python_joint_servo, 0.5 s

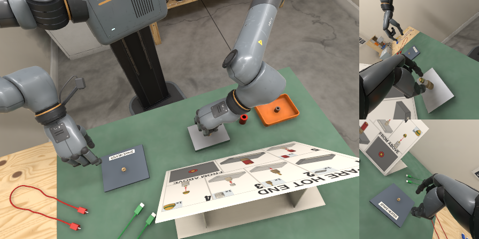R joints 82 113 -83 127 -104 49 -133, 482 -305 144, 5 -1 -100, 100 -9 5, 24, tips 17 18 123, 26 74 125, 6 44 75, -13 41 67. L joints 78 47 -71 85 123 -68 -61, 566 22 88, -3 -3 -100, 30 95 -4, 12, tips 17 -27 123, 25 -66 125, 6 -45 69, -13 -41 62. Torso joints 619. Base. Camera 782 -133 653, -45 14 -88, 50 86 -11
right.servo_j([1.423, 1.972, -1.456, 2.210, -1.823, 0.852, -2.316])
right.gripper.move(0.024)
right.move_thumb(0.017, 0.018, 0.123)
right.move_index(0.026, 0.074, 0.125)
right.move_middle(0.006, 0.044, 0.075)
right.move_ring(-0.013, 0.041, 0.067)
left.servo_j([1.366, 0.827, -1.232, 1.491, 2.153, -1.184, -1.072])
left.gripper.move(0.012)
left.move_thumb(0.017, -0.027, 0.123)
left.move_index(0.025, -0.066, 0.125)
left.move_middle(0.006, -0.045, 0.069)
left.move_ring(-0.013, -0.041, 0.062)
torso.move(0.619)
base.move(0.000, 0.000, 0.000)

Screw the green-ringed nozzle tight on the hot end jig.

right.servo_j([1.419, 1.968, -1.459, 2.210, -1.832, 0.848, -2.309])
right.move_thumb(0.017, 0.019, 0.123)
left.servo_j([1.501, 1.093, -1.580, 1.988, 1.472, -0.578, 0.229])
left.move_thumb(0.016, -0.027, 0.124)
left.move_index(0.026, -0.066, 0.125)
left.move_middle(0.006, -0.044, 0.074)
left.move_ring(-0.013, -0.040, 0.066)
torso.move(0.622)
